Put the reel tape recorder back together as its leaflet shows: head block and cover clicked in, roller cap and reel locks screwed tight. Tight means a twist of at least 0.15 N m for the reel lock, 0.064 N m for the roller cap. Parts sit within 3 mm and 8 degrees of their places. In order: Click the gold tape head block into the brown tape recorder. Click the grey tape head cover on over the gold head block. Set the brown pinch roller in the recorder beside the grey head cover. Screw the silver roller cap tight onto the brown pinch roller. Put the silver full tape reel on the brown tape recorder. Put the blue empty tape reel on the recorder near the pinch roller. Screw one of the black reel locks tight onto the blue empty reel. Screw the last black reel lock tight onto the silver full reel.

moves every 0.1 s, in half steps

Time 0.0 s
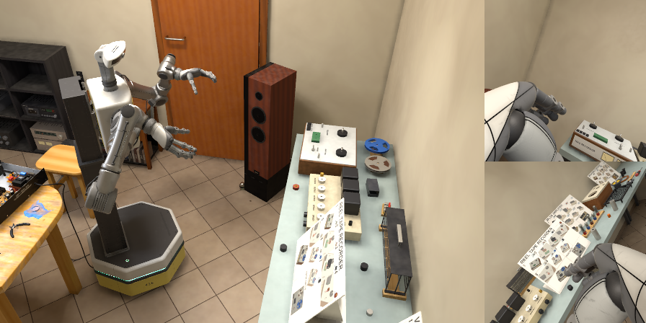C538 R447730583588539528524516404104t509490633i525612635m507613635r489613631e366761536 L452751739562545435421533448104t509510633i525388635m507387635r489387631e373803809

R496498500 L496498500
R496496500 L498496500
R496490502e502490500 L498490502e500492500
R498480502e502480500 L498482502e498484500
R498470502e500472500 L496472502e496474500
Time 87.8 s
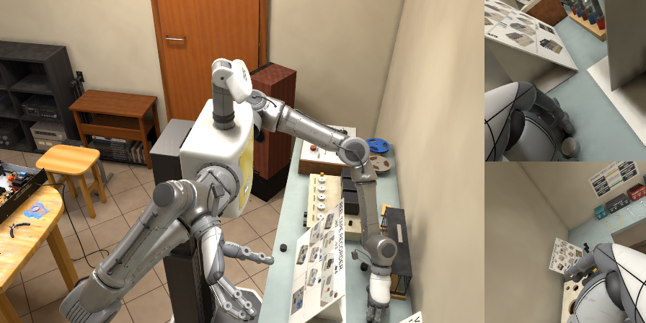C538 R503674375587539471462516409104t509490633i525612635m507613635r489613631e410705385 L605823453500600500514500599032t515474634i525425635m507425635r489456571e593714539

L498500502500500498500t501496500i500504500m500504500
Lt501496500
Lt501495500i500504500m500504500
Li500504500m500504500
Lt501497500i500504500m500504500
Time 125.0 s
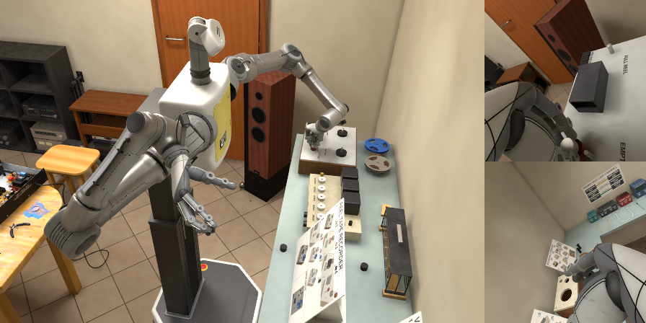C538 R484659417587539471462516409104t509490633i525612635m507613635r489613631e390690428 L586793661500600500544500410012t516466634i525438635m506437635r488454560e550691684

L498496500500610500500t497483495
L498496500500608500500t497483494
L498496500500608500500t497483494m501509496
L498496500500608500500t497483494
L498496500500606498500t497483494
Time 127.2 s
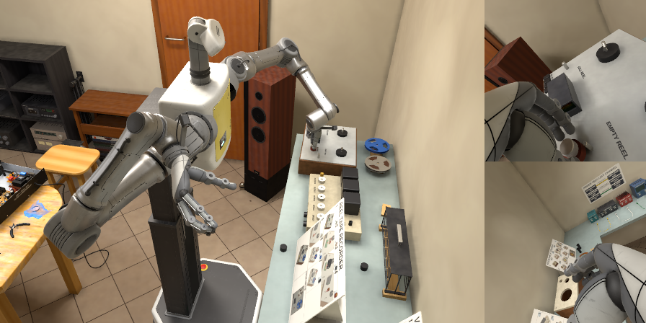C538 R484659417587539471462516409104t509490633i525612635m507613635r489613631e390690427 L586792661500600500500500400029t515472634i526427636m507427635r489456569e547688688

L496498500500390500500r500501503
L496498502500388502500
L498500502500390502500
L498500500500390500500
L498500500500392500500
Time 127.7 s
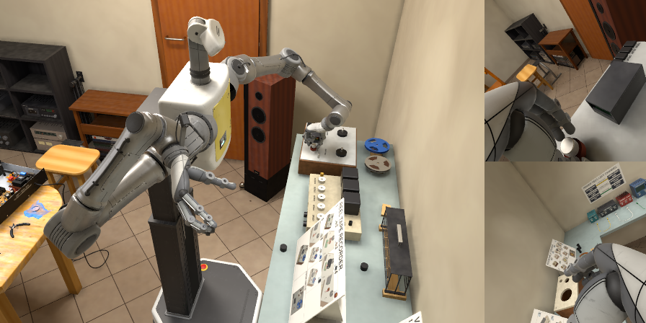C538 R484659417587539471462516409104t509490633i525612635m507613635r489613631e390690428 L586792661500600501585500447029t515472634i526427636m507427635r489457571e549697684

L496500502498392500500
L498498502498392500500
L498498502500392498500
L498498502500392498500
L496498504498390498500
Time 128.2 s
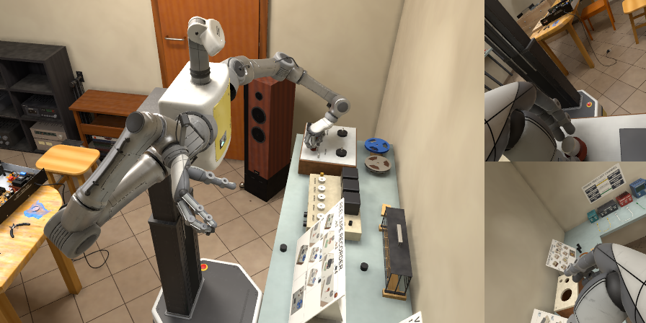C538 R484659418587539471462516409104t509490633i525612635m507613635r489613631e390690428 L586792661500600501590500543029t515472634i526427636m507427635r489457571e541703688

L496500502498392498500
L496500502498392498500
L498498500498390498500
L498498500498390498500
L496498500500390498500
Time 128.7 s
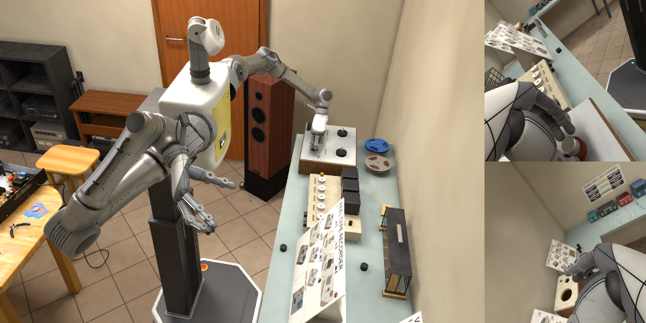C538 R484659418587539471462516409104t509490633i525612635m507613635r489613631e390690428 L586792661499600501512500599029t515472634i526427636m507427635r489457571e522700700

L496498500500392496500e428456539
L496498500500392496500
L496498500500392496500
L496498498500398496500
L498496494498406496500
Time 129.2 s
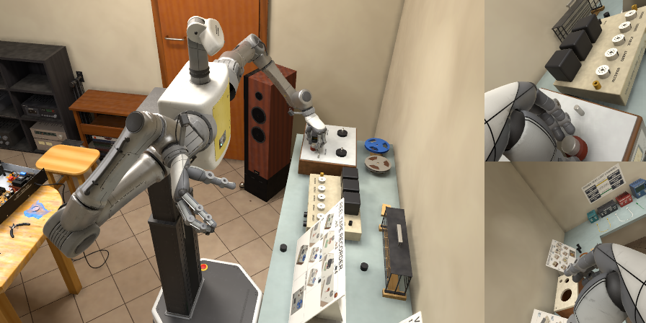C538 R484659418587539471462516409104t509490633i525612635m507613635r489613631e390690428 L586793661499600501431499572029t515472634i526427636m507427635r489457571e510687707

L500496492498408496500e540440492
L500496496500402498500e541468488
L496498502502394500500
L492500502502392500500t500498500
L490502502504392502500e533550483
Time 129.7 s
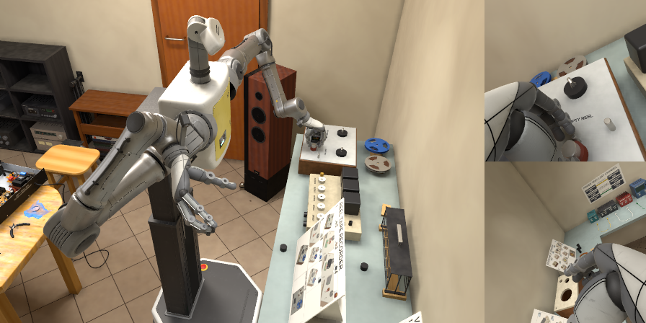C538 R484659417587539471462516409104t509490633i525612635m507613635r489613631e390690428 L587792661501600498402500479029t515472634i526427636m507427635r489457571e518682705

L492500500504392502500e543558476
L494498496504408502500e543552474
L496496496504450500500
L496498496504484500500
hold
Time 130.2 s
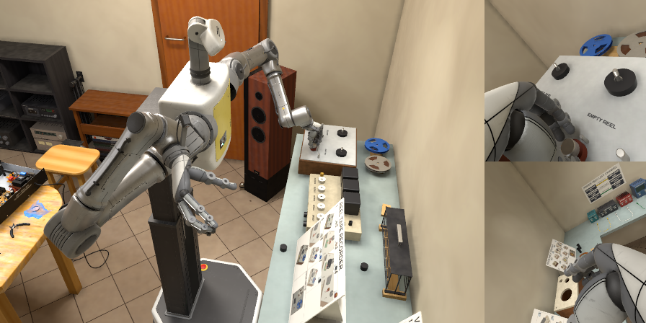C538 R484659417587539471462516409104t509490633i525612635m507613635r489613631e390690427 L586792661500600500434500425028t515471634i526427636m507427635r489457571e525692700

hold
Lt500498500i500503500m500502500
L498496500t501496500i500506500m500504500
Lt501496500m500504500
Lt501496500i499506500m500505500
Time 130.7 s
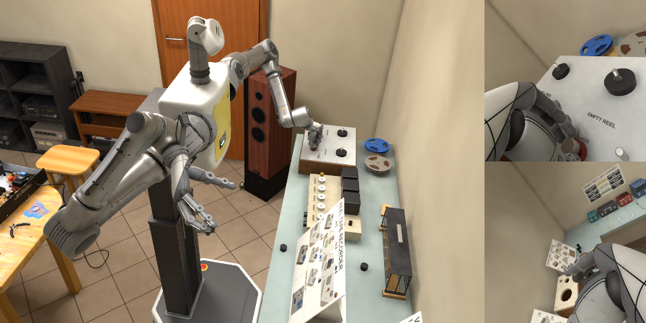C538 R484659417587539471462516409104t509490633i525612635m507613635r489613631e390690428 L586792660500600500433500425020t516468634i526432636m507431635r489457571e525692700

Lt501496500i499506500m500505500
Lt500501500i500506500m500505500
Lt500499500i500502499m500501500
Lt501486496i499507497m500505497r500500498
Lt503473490i497512495m499510495r500500497
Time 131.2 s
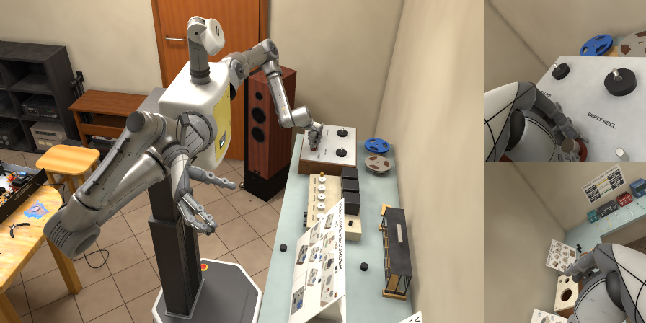C538 R484659418587539471462516409104t509490633i525612635m507613635r489613631e390690428 L586792661500600500433500426015t516467634i526436636m507435635r489457571e525692700

L498498500500504500500t504466485i497516493m499514493r500500497
L498498500500522500500t504468486i497516493r500500497
L498496502500542500500t503469486i497517493m499514493r500500497
L500496502500554500500t503469487r500500497
L500496502500556500500t503469487r500500497
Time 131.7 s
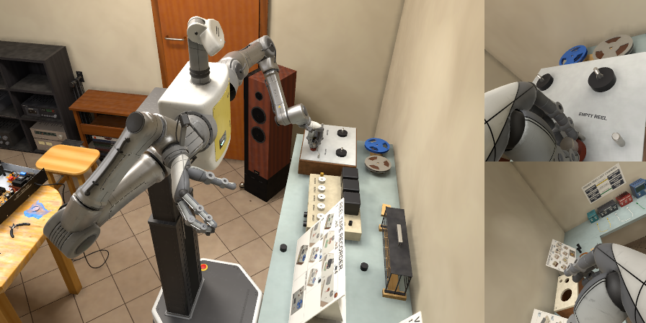C538 R484659417587539471462516409104t509490633i525612635m507613635r489613631e390690427 L586793660500600501417500445011t516464634i527438635m505436634r489457566e522688702

L500494502498556500500t503469486i496515494r500499497
L500494500498554500500t503468486m501512494r500499497
L500494500500536500500t503469487m501511495
Lt503469487i495519493r500499498
L500496496t503469486i495519492
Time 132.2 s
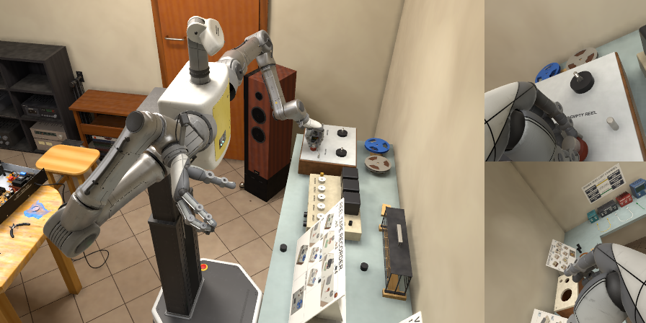C538 R484659418587539471462516409104t509490633i525612635m507613635r489613631e390690428 L585792661500600501403500476011t516464634i526436636m506438634r489455561e519683704

Lt503469486m500510495r500499499
Lt502476491i497515495m500507497
Lt500492498i499505499m500503499
Lt500501500i500499500m500499500r500501500
hold
Li500499500m500499500
Lt500500499i500499500m500499500
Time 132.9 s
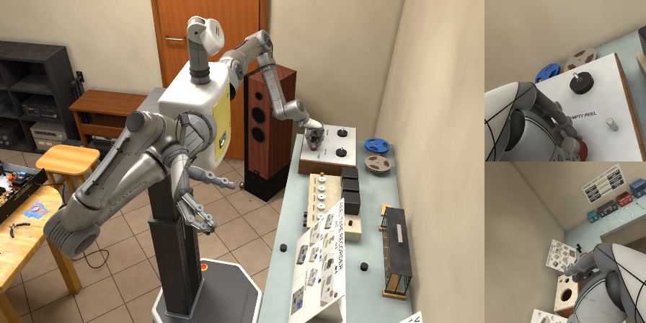C538 R484659418587539471462516409104t509490633i525612635m507613635r489613631e390690428 L586792661500600500403500477016t516467634i526434636m505436634r489455561e519683704

Lt500502500i500497500m500497500
Lt499505500i500493500m501493500r500500503
Lt499505500i500494499m501491500r500501506
Lt500503500m501494500r500501506
Li499499500m501498501r500501506
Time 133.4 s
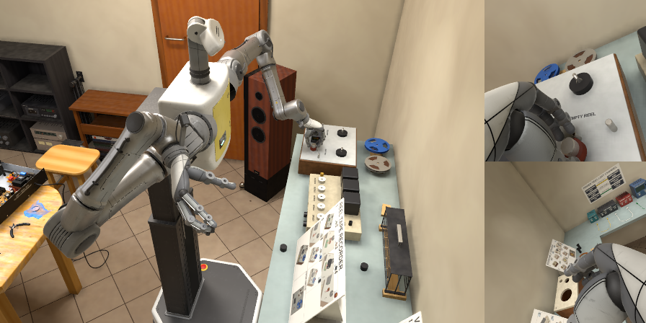C538 R484659417587539471462516409104t509490633i525612635m507613635r489613631e390690428 L586792660500600500403500477029t515472634i526427635m506427635r489456567e519683704

Lt500499500r500500505
Le490508504
Le476524507
Le468532509
Le464536509
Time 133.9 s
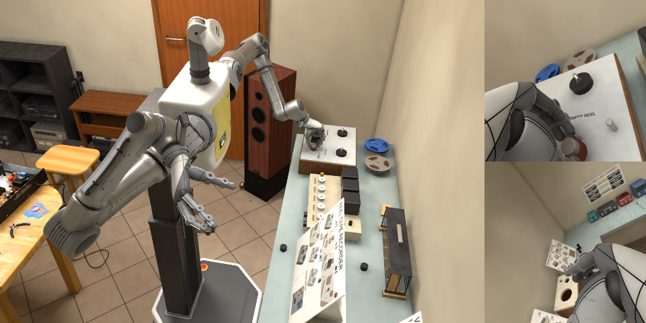C538 R484659417587539471462516409104t509490633i525612635m507613635r489613631e390690427 L586792660499600500403500477028t515471634i525427636m507427635r489456571e514687706

Le464538507
Le458544506
Le454550504
Le452558500
Le452560496
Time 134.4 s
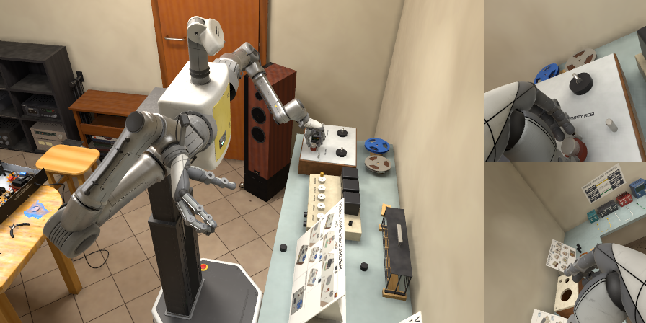C538 R484659418587539471462516409104t509490633i525612635m507613635r489613631e390690427 L586792660499600500403499477028t515471634i525427636m507427635r489456571e503699707

Le456556494
hold
hold
hold
hold
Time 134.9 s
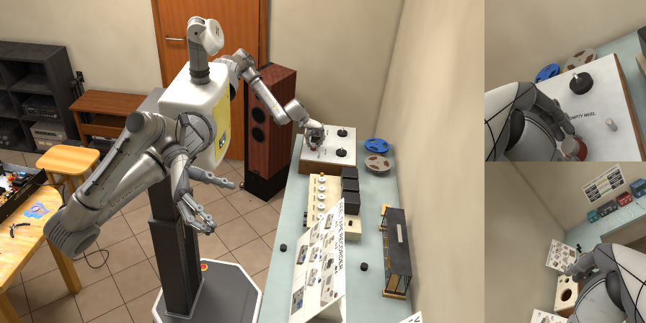C538 R484659418587539471462516409104t509490633i525612635m507613635r489613631e390690427 L586792661500600500403500477028t515471634i525427636m507427635r489456571e498706706

L500488500t499504501i500497500m500497500
L500474498500502500500t499507501i500493500m500493500
L504462488500506498500t498510500i500491500m500490500
L511456472502510496500t498510500i500490500m500489500
L522458453504518494500t498511500i500489500m500489500
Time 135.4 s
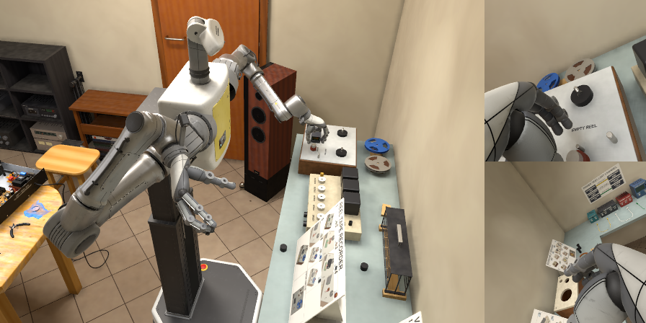C538 R484659418587539471462516409104t509490633i525612635m507613635r489613631e390690427 L588784657502600502402502482052t513483635i525416636m507415636r489456571e500701707

L533464437504524492500t498511500i500489500m500490500
L539474423504530490500t498511500i500489500m500490500
L541482416504532490500t498510499i500489500m500490500
L543486414504534488500t498510499i500489500m500489500
L544486412505534486500t498511499i500490499m500489499
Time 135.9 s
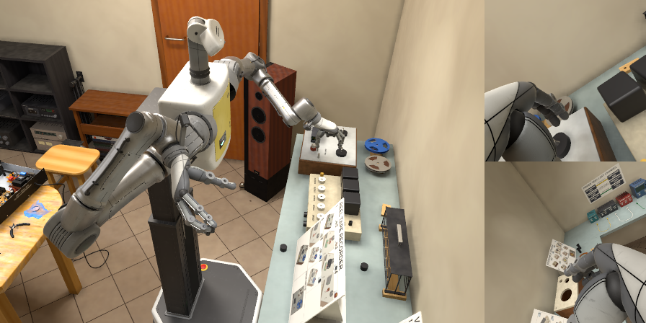C538 R484659417587539471462516409104t509490633i525612635m507613635r489613631e390690427 L599779636512599505401511511086t510500634i525397636m507398636r489456571e510709702

L544488412503534486500t498511500i500493500m500489500
L543486414500534488500t499509499i500492499m500491500
L543486416500534488500
L541486418501534486500e549516468
L537488425498530488500
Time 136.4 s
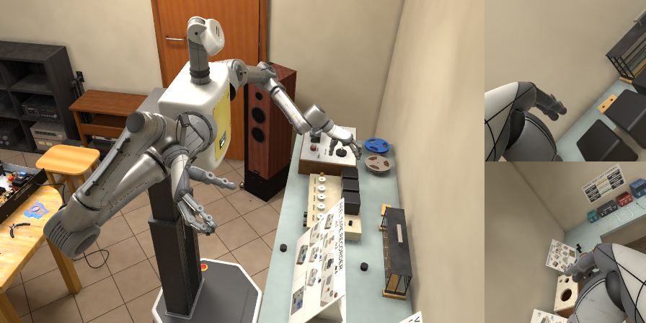C538 R484659417587539471462516409104t509490633i525612635m507613635r489613631e390690427 L612775613524597502411522541104t509511633i525388635m507387635r489456571e523717693

L531490437498526490500
L522492455498518492500
L513494472498512494500
L504496488
L500498498
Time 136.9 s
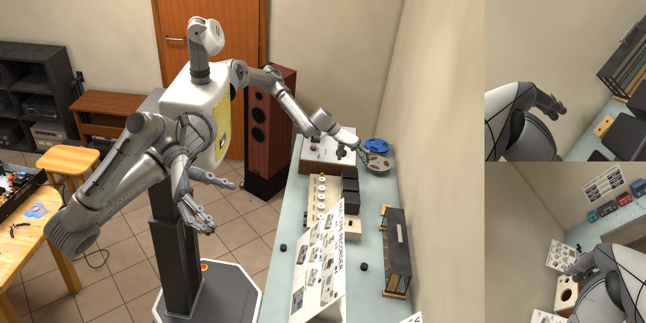C538 R484659417587539471462516409104t509490633i525612635m507613635r489613631e390690428 L617774603529596498418526551104t509511633i525388635m507387635r489456571e530719688

hold
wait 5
L498498504
hold
hold
hold
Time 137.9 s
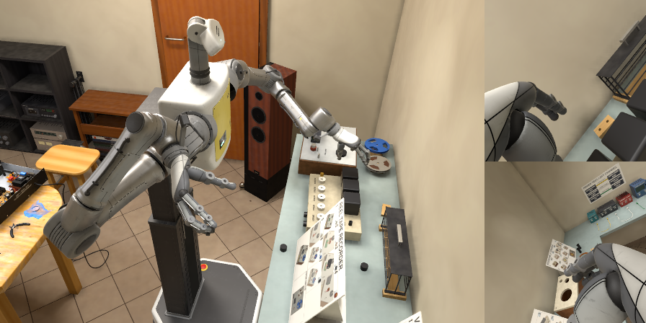C538 R484659417587539471462516409104t509490633i525612635m507613635r489613631e390690428 L617774604529596498418526551104t509511633i525388635m507387635r489456571e530719688

B500503500
B501510500
L498500502 B501520500
B502531500
B503541500
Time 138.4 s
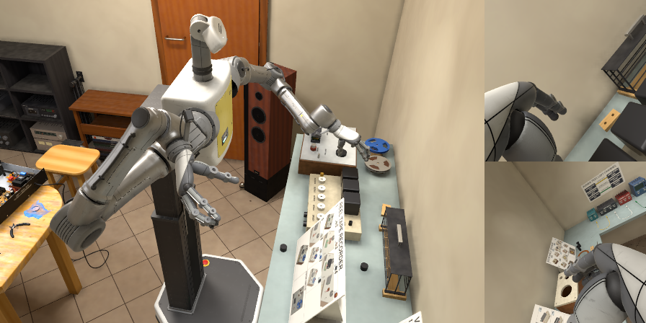C538 R486660423587539471462517409104t509490633i525612635m507613635r489613631e393689435 L619774610529596498418526551104t509511633i525388635m507387635r489456571e532719696

B504549500
B504556500
B504562500
B504567500
B505568500
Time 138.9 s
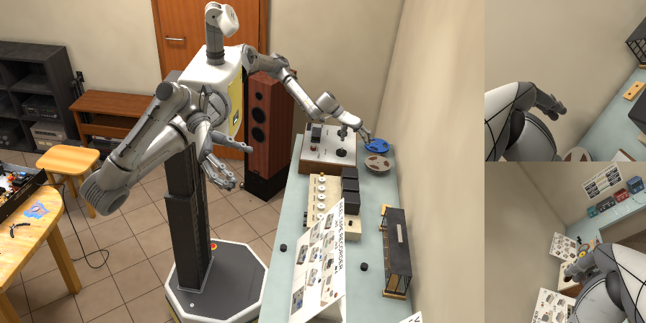C538 R496660457587539471462516409104t509490633i525612635m507613635r489613631e402690464 L629774644529596498418526551104t509511633i525388635m507387635r489456571e541719725

B505569500
B505567500
B504564500
B504559500
B504553500
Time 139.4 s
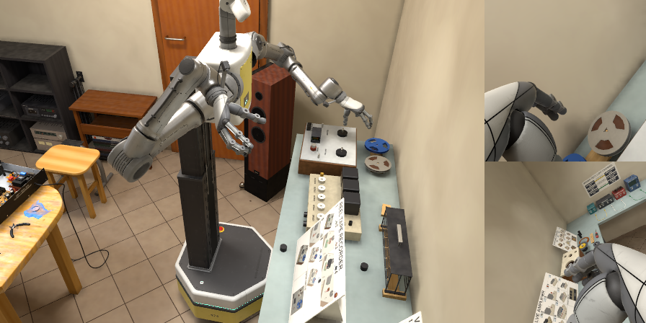C538 R507659491587539471462516409104t509490633i525612635m507613635r489613631e412690497 L639774677529596497418526551104t509511633i525388635m507387635r489456571e551719758

B503545500
B502536500
B502526500
B501514500
hold
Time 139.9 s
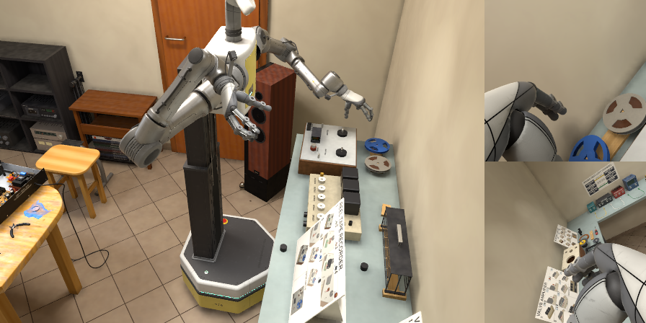C538 R511659505587539470462516409104t509490633i525612635m507613635r489613631e417690514 L644775691529596497418526551104t509511633i525388635m507387635r489456571e556719774

hold
hold
hold
hold
hold
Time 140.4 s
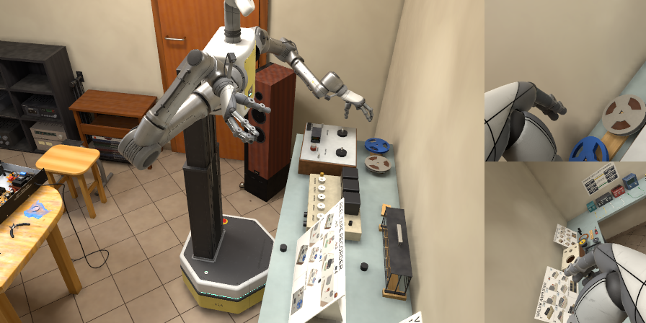C538 R510660503587539471462516409104t509490633i525612635m507613635r489613631e417690514 L643774690529596498418526551104t509511633i525388635m507387635r489456571e556719774

hold
hold
hold
L502504492500504502500
L511512482500508504500
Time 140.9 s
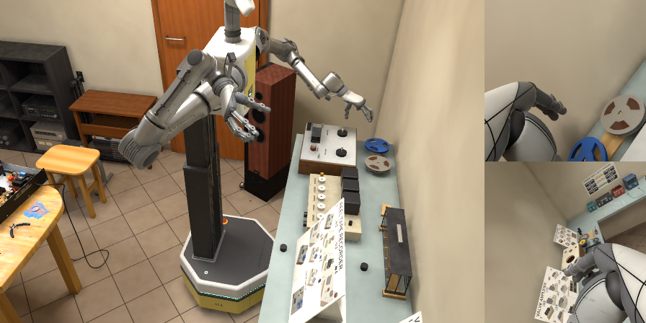C538 R510659503587539471462516409104t509490633i525612635m507613635r489613631e417690514 L644775689528596497419525553104t509511633i525388635m507387635r489456571e557719774

L521526465502514508500
L528536449502520510500
L537544435503526514500
L541552428503528516500
L543554424505530516500
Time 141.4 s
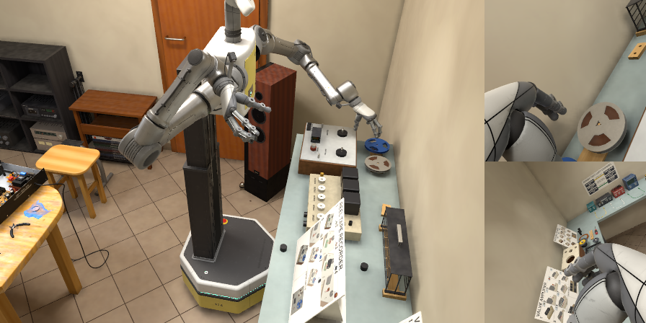C538 R511659503587539471462516409104t509490633i525612635m507613635r489613631e417690514 L652786675517598495428516567104t509511633i525388635m507387635r489456571e573717762

L543554422505530516500
L541554424505530516500
L539556427507528514500
L532552441508524510500
L526546457506518508500
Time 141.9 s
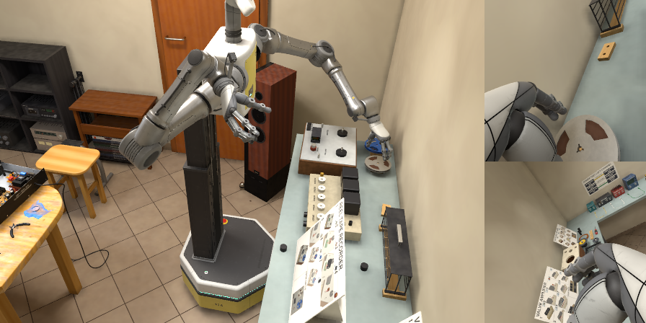C538 R511660503587539471462516409104t509490633i525612635m507613635r489613631e417690514 L663803655502600499448502586104t509511633i525388635m507387635r489456571e597708734

L515534475504512504500
L504522488502508502500e514498453
L498512500e505502476
Le502502490
hold
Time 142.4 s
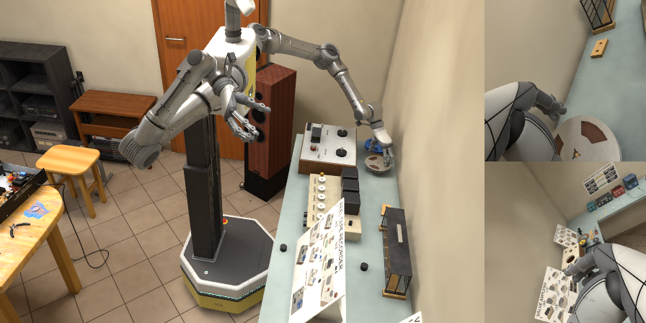C538 R510659503587539471462516409104t509490633i525612635m507613635r489613631e417690514 L665808652500600500453500588104t509511633i525388635m507387635r489456571e601706722

hold
hold
Lt500503499i500494498m500498499r500500501
L498498502t498513494i500484491m500489494r499499514
Lt498521489i500478485m500482488r497475542
Lt498524484i499477480m499476482r496426545
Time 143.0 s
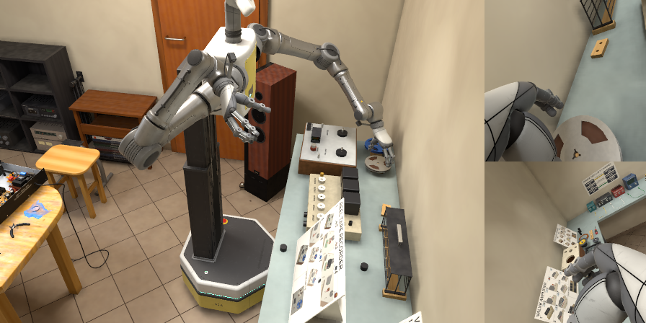C538 R510659503587539471462516409104t509490633i525612635m507613635r489613631e417690514 L665808652500600500453500588104t507523627i525373627m507377629r488454591e601706722

Lm499485486r498411522
Lm500490490r502435497
Lm500495494r504474490
Lm500496497r502487492
Lt500502498
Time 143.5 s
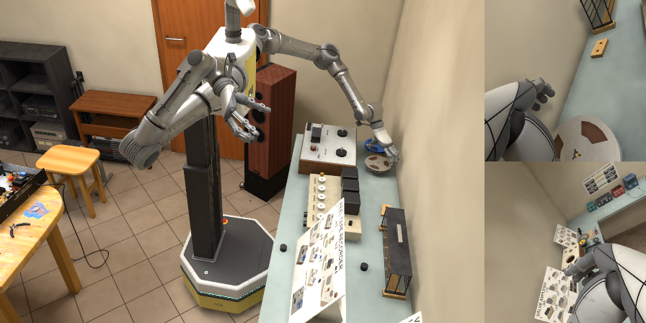C538 R510659503587539471462516409104t509490633i525612635m507613635r489613631e417690514 L665808652500600500453500588104t506538616i525358612m507358613r489364613e601706722

L498500502t500499500i500502502m500502502r500499501
L498506502t501494504i500506506m500506506r500507507
L496516502t501492507i500509508m500509508r500510510
L496526504t501489509i500510509m500510509r500510509
L498534504498498500500t500496505i500505505m500505505r500505504
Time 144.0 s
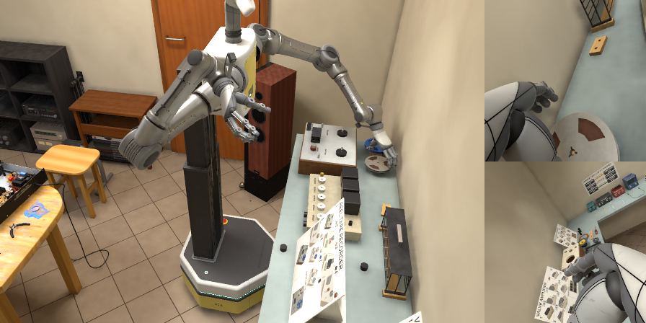C538 R510659503587539471462516409104t509490633i525612635m507613635r489613631e417690514 L665811652500600500453500588104t506531622i524367621m506366621r489368619e600709721

L498536502t500497503i500505504m500505504r500504503
L498532502t500498502i500504503m500504503r500502501
L498524502t499498501i500504502m500502501
L498514502t499488505i500508503m500504501
Lt500500499i501500500m500501500
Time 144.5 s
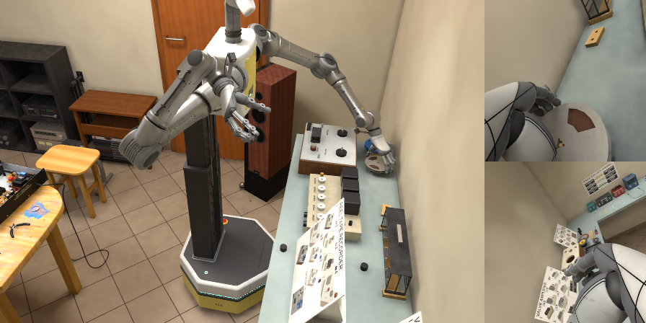C538 R511659503587539471462516409104t509490633i525612635m507613635r489613631e417690514 L665819652500600500452500588104t507526626i524373625m506372625r489372622e598716717

Lt499499501i500501501m500501501
Lt498490504i500506503m500504502
Lt500502499i500498500m500499501
Li500496498m500498500
Lt499507495i500495497
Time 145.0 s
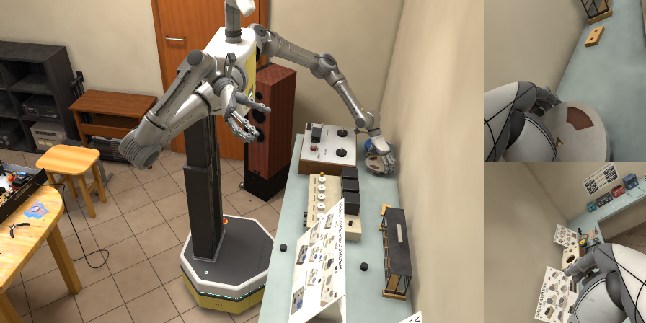C538 R510659503587539471462516409104t509490633i525612635m507613635r489613631e417690514 L665819652500600500452500588104t507523627i525374626m506373627r489372622e598716717

Lt500504498i500500501m500501500
Lt500499500i500504503m500505503r500503503
L498498502t501495502i500506504m500505504r500504503
Lt501495501i500507504m500505503r500505504
Lt501496501i500506503m500500499r500506504
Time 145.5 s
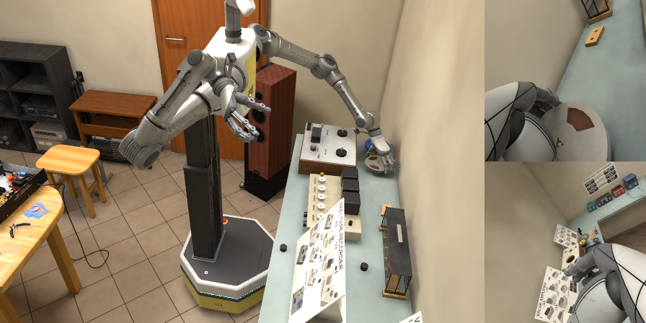C538 R510659503587539471462516409104t509490633i525612635m507613635r489613631e417690514 L665819652500600500452500588104t507522627i525377629m506376629r489375625e598716717

Lt500497501i500506503r500505503
Lt500499500i500501500m500500501r500506503
Lt500493502i500504501m500503502
Lt499487504i500507502m500506502
Lt499485504i499509503m500505501r500503501
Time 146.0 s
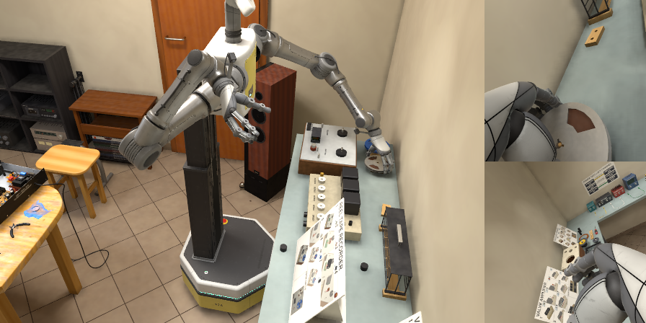C538 R510659503587539471462516409104t509490633i525612635m507613635r489613631e417690514 L665819652500600500452500588104t508517628i525380630m506379630r489382629e598716717

Lt499486504
Lt499486504i499510504m500506502r500504501
Lt499486504i499511504
Lt499486504
Lt499486503m500505501r500503501
Lt499485503i499510503
L498496502t499485503
L498490502500502500500t498487503
L498472502t498487503i499512504r500504501
L498450502500504500500t498488503e515458517
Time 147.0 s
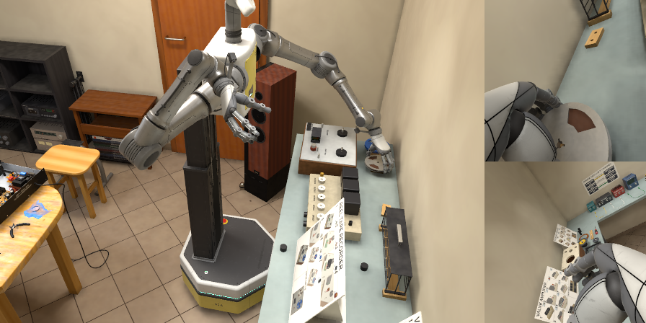C538 R511660503587539471462516409104t509490633i525612635m507613635r489613631e417690514 L665817652500600500453500588104t508517629i525380630m506379630r489382629e598714718

L496428504500508500500t498487503i499511504m501506501
L494408506500512500500t498487503
L485404515500514500500t498487503
L475408527500518500500t498487502
L460422544500520500500t498487502e491444570
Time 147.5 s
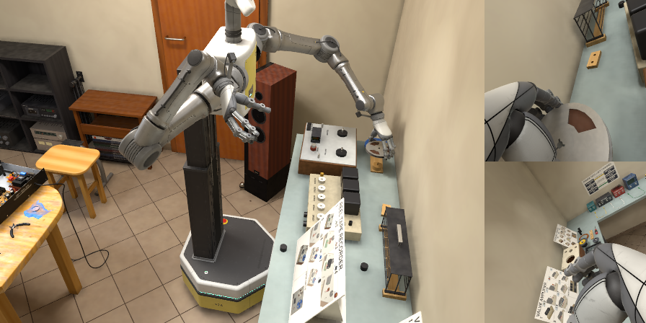C538 R511660503587539471462516409104t509490633i525612635m507613635r489613631e417690514 L662795655501600500463500593104t508517629i525380631m507379630r489382629e601698731

L448438560498522502500t497487502r501504501e483452573
L437456574498526502500t497488502
L429472579500526502500t497488502
L427482581500526502500t497489502
L427488583500526502500t497489502
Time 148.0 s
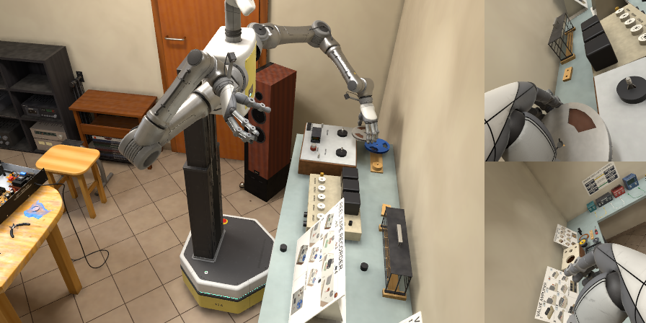C538 R510659503587539471462516409104t509490633i525612635m507613635r489613631e417690514 L646785673501600500484500599104t508516629i525380631m507379630r489382629e592689752

L429492583500526502500t497489502
L429496581500526502500t497489502e458490556
L437504570500524502500t497489502e464490545
L450512556500520502500t497489502
L466518539500514502500t497489502
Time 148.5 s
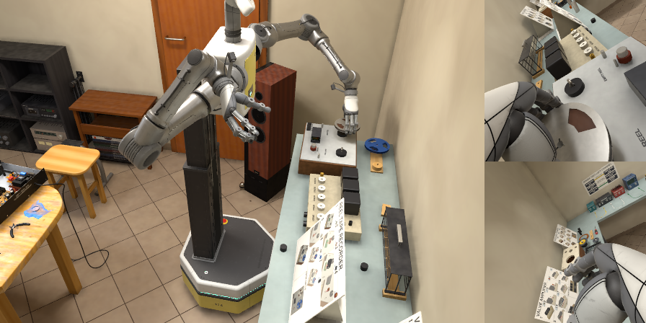C538 R510659504587539471462516409104t509490633i525612635m507613635r489613631e417690514 L631785691501600500504500600104t508516629i525380631m507379630r489382629e581686766

L481518521500508502500t497489502
L490514508500504502500t497489502
Lt497489502
Lt497489502
Lt497489502
Lt496489502
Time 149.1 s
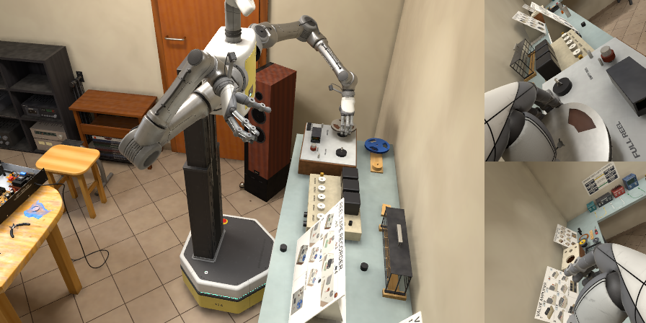C538 R511659503587539471462516409104t509490633i525612635m507613635r489613631e417690514 L627789695500600499510501600104t508516629i525380631m507379630r489382629e580688767

L498500502t496489502i498512503
L500502504500500502500t496489502
L500506504t496489502
L498510502t496489502
L498512500t496489502
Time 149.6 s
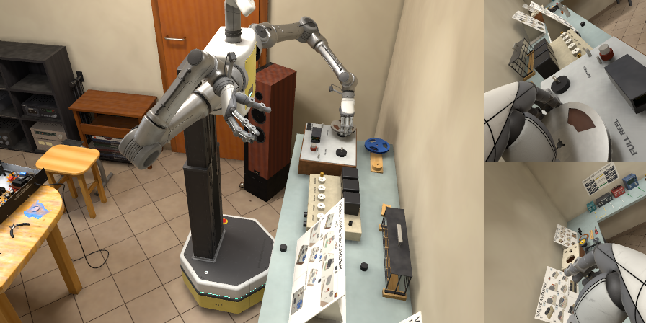C538 R511659503587539471462516409104t509490633i525612635m507613635r489613631e417690514 L627791695499600499510501600104t508517629i525380630m507379630r489382629e580690767

L498512500t496489502r501505501
Lt496489502
L498502500t496489502
Lt496489502r500504501
Lt496489502
L498496502t496489502
L498500502t496490502r501504501
